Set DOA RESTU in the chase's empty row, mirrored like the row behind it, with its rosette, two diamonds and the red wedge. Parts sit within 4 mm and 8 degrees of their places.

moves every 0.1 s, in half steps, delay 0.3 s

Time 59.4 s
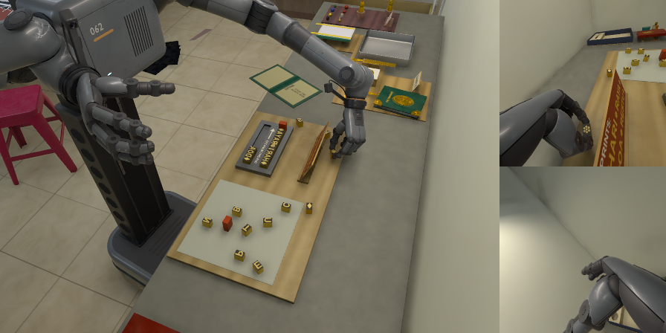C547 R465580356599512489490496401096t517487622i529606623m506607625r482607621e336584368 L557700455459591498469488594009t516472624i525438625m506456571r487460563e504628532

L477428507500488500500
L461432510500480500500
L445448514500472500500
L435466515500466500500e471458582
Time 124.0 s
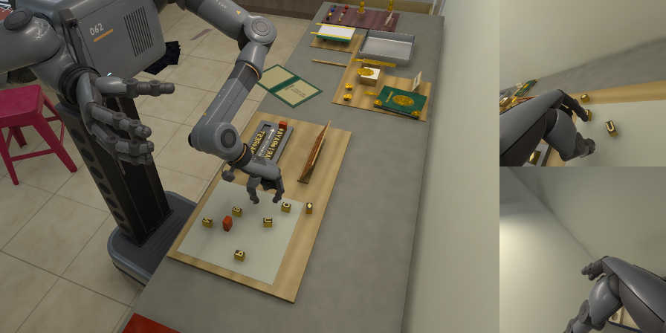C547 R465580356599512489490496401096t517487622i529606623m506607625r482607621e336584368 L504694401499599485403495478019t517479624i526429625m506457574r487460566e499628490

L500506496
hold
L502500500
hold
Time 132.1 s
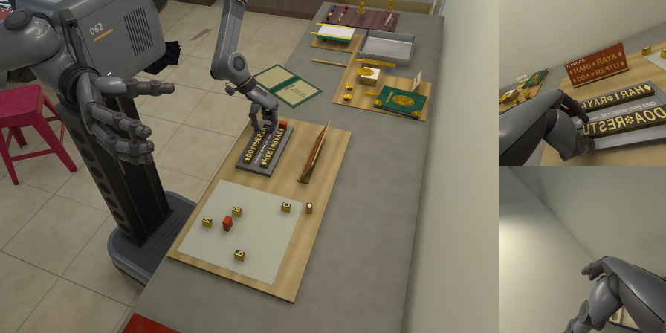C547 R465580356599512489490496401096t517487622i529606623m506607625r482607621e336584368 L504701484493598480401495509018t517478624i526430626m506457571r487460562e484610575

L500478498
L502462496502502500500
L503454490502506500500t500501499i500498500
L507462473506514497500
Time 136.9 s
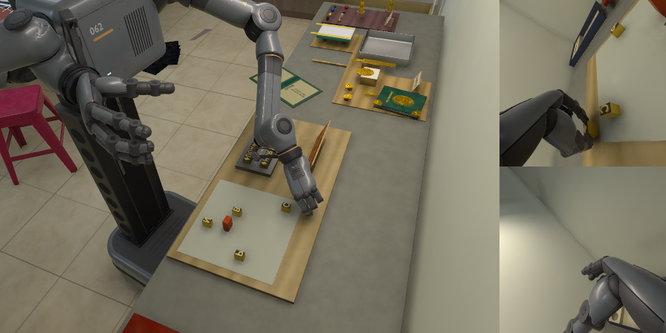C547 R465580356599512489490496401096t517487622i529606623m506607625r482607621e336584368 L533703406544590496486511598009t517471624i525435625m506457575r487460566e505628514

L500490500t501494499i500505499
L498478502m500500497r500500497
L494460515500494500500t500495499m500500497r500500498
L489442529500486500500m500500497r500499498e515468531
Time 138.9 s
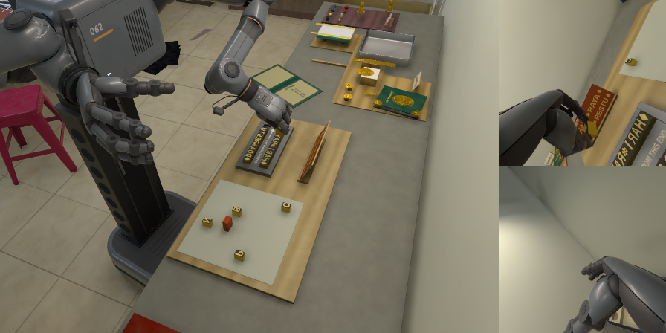C547 R465580356599512489490496401096t517487622i529606623m506607625r482607621e336584368 L514679462531590531415512552008t516470624i525435625m506457569r487459561e502621547

L476542573502466500500
L477550569502468500500
L484546554502476500500
L488538536500484500500t502495499i499506499m500499499r500500499
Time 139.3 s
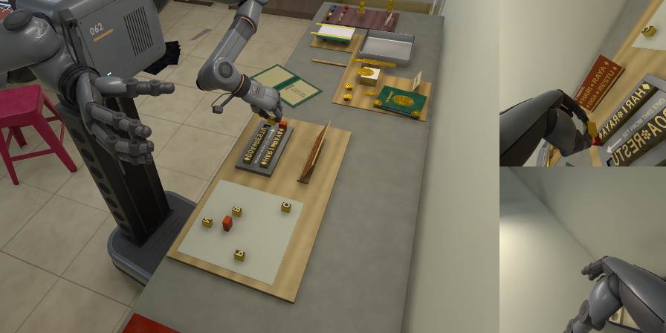C547 R465580356599512489490496401096t517487622i529606623m506607625r482607621e336584368 L508687481521590538404512524008t516470624i525435625m506457569r487459561e497624553

L492526519500490500500
L497516506
L500508500
hold
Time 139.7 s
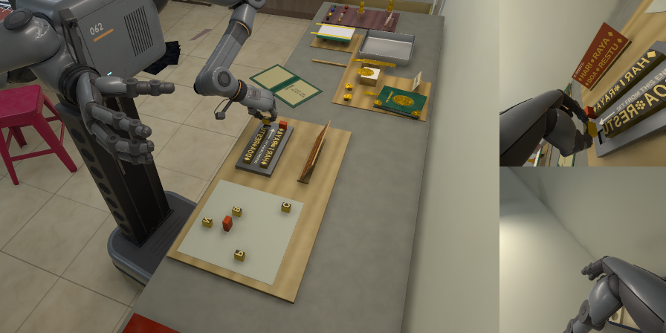C547 R465580356599512489490496401096t517487622i529606623m506607625r482607621e336584368 L505694488517590541402512513008t517470624i525435625m506456568r487459561e493628556

hold
hold
L498502498498500498500
L496506498496500496500
L496512498496500496500
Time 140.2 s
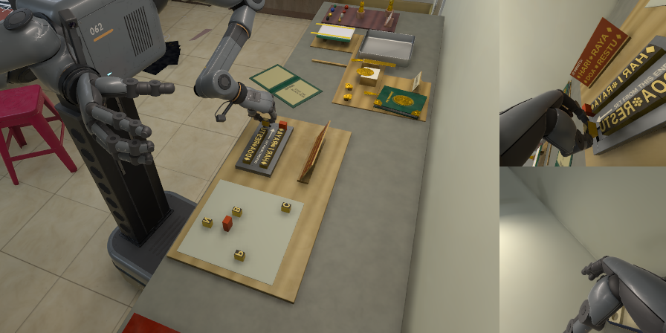C547 R465580356599512489490496401096t517487622i529606623m506607625r482607621e336584368 L505695488517590540402512513008t517470624i525435626m506456568r487459560e493628556

L498516498
L500514500
L500512500
L500510500
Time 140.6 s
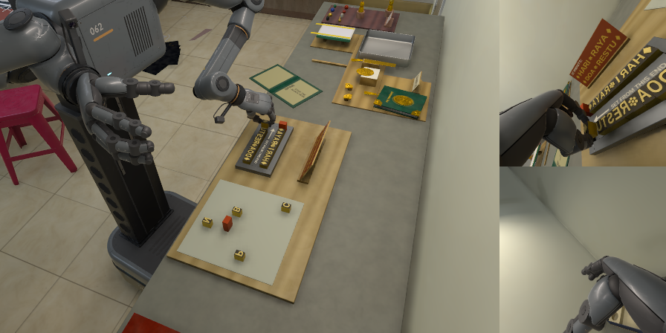C547 R465580356599512489490496401096t517487622i529606623m506607625r482607621e336584368 L505698487519590538402514513008t517470624i525435626m506456568r487459560e492630556

L500508500
hold
hold
L500500500
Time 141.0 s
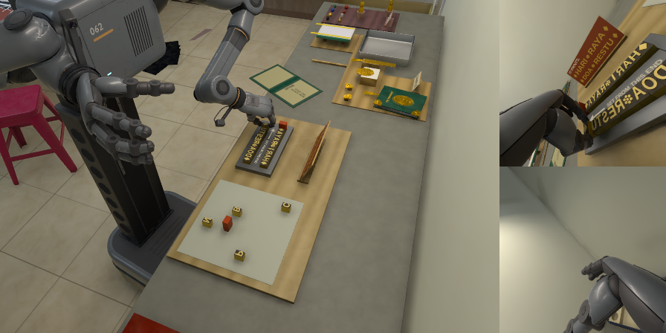C547 R465580356599512489490496401096t517487622i529606623m506607625r482607621e336584368 L505700487518590538402514513008t517470624i525435626m506456568r487459560e492631556

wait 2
L498504498
L498506498e505500493
L500506498
L500504498t501497499i500504498
Lt501499500i500501500
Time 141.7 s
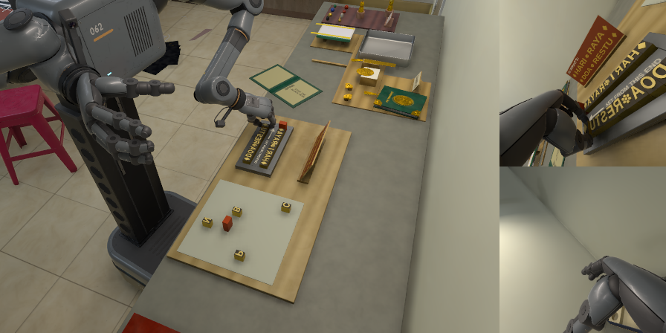C547 R465580356599512489490496401096t517487622i529606623m506607625r482607621e336584368 L504700487518590538402514513008t517470624i525435626m506456568r487459560e492631555

Lt501501500i500499500
Lt501502500i500499500
Lt501503500i500499500
Lt501504500i500498500
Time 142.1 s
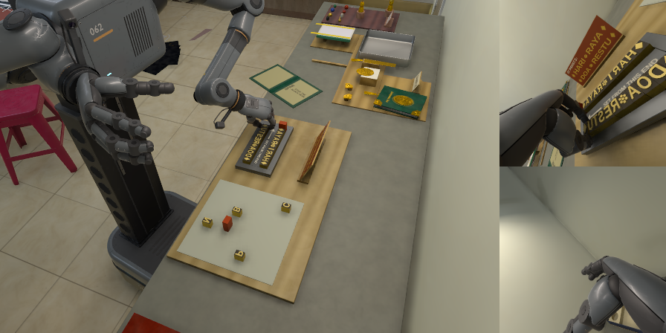C547 R465580356599512489490496401096t517487622i529606623m506607625r482607621e336584368 L504701487519590538402514513009t516470624i525434626m506456568r487459560e493631555

Lt501508501i500495500m500500501r500500501
Lt502509501m500501504r500501503
Lt502509501i500498500m500501505r500501505
Lt502509500m500500505
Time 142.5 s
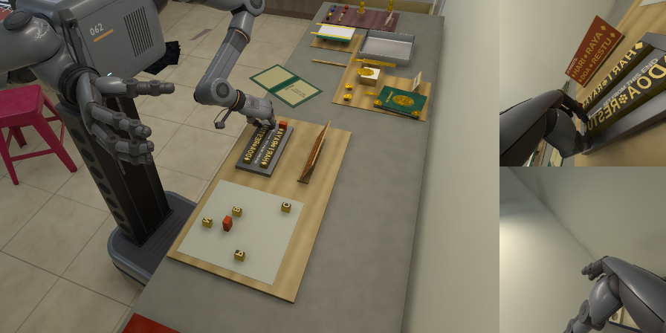C547 R465580356599512489490496401096t517487622i529606623m506607625r482607621e336584368 L504701487519590538402514513011t516471623i525432626m506456568r487459560e493631555

Li500501499r500500503
Lt502507500
L498502500t502506501m500500501r500500501
L498494500
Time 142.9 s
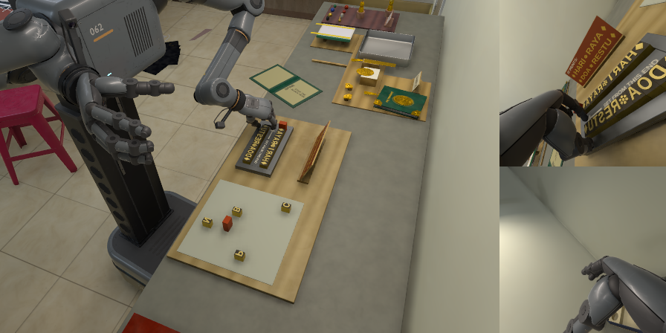C547 R465580356599512489490496401096t517487622i529606623m506607625r482607621e336584368 L505701487519590538402515513018t516477623i526429626m506456573r487460565e493631554

L498482500500502500500t502504501
L500464498500504498500t500497500
L497456490498506500500t499495500
L493466475496512502500
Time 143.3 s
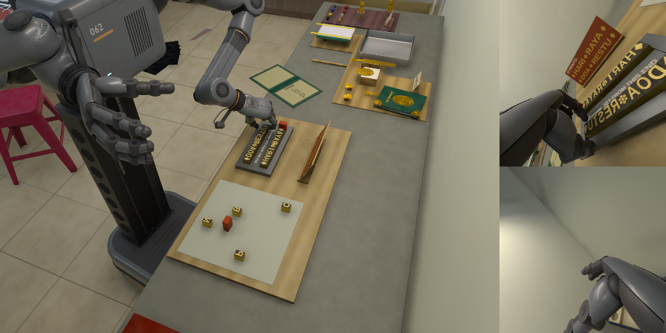C547 R465580356599512489490496401096t517487622i529606623m506607625r482607621e336584368 L504700487518591538402514513023t518483624i526430625m506456575r487460566e493630555

L489480459496520502500
L484490445494528503500
L481498438492534505500e514496478
L481500436493536507500
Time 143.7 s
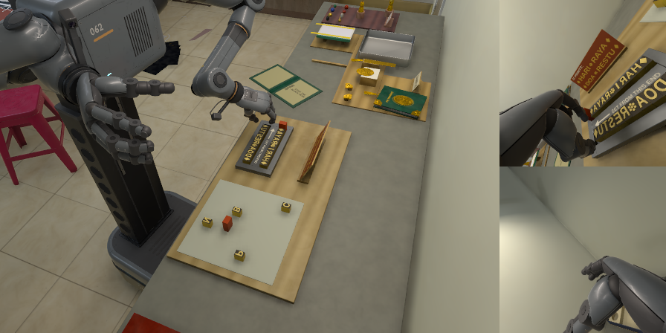C547 R465580356599512489490495401096t517487622i529606623m506607625r482607621e336584368 L503692481521592534404514523019t517478624i526430625m506456575r487460566e494628554

L483500435493534507500
L483500433493534507500
L481498434493536507500
L483498435495536509500e516492476
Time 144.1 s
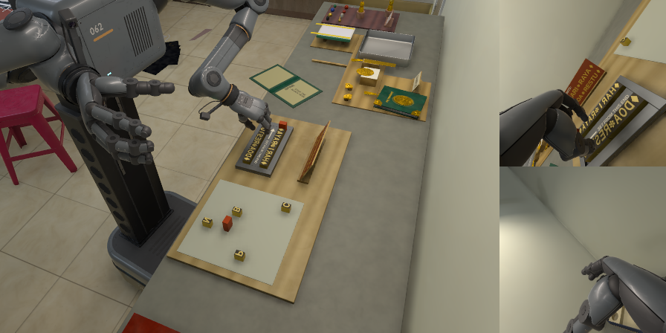C547 R465580356599512489490495401096t517487622i529606623m506607625r482607621e336584368 L500691469524594525411512543018t517478624i526430625m506456575r487460566e497628550

L483500433495536509500e517492472
L483500433495534509500e515494472
L483500433495534509500e513494472
L483498433495536509500
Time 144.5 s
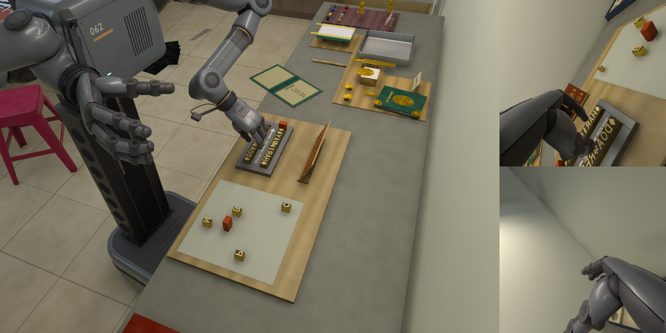C547 R465580356599512489490496401096t517487622i529606623m506607625r482607621e336584368 L496691454525596515425509565018t517478624i526430625m506456575r487460566e500628544

L483498433497536510500
L483500433497534510500
L483500433497534510500
L482498431499534510500e515488454
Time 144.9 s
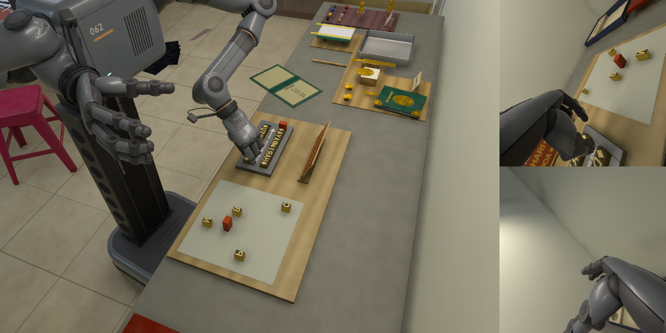C547 R465580356599512489490496401096t517487622i529606623m506607625r482607621e336584368 L492692439521598506444507583018t517478624i526430625m506456575r487460566e503627537

L482498431499536510500e517482450
L482500431499536510500e514482448
L483500433501534510500e512482444
L481498434501534510500e509480439
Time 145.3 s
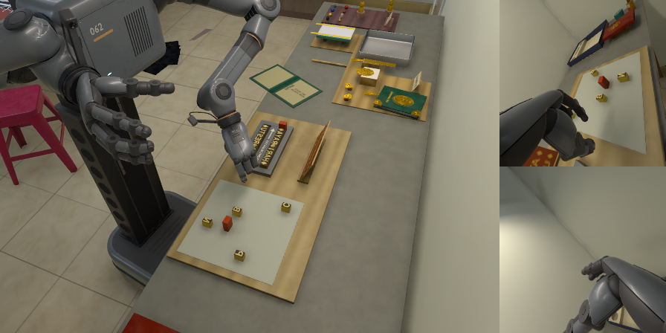C547 R465580356599512489490496401096t517487622i529606623m506607625r482607621e336584368 L487692421513599500471504596018t517478624i526430625m506456575r487460566e506624527

L481498432501534508500e509472433
L482500431501534508500
L483504433503534510500
L484508441503530508500
